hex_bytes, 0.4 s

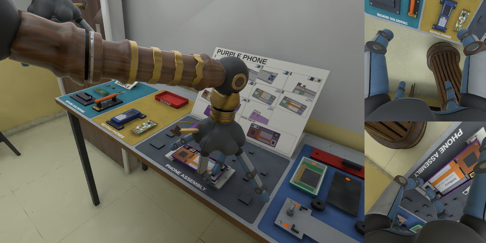R 99 440 436, -2 100 -3, 63 4 78, 16, tips 0 -20 179, 146 0 157, 0 15 173, -146 0 157. L -354 200 675, 0 100 0, 93 0 36, 195, tips 0 110 179, 110 0 179, 0 -110 179, -110 0 179. Camera 469, 2 53 85, 100 -3 0

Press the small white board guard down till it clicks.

7FA807821800800800DAC8008008008008008007FE8478378008008007FE7FE800800800800000800800800800800800800800800800800800
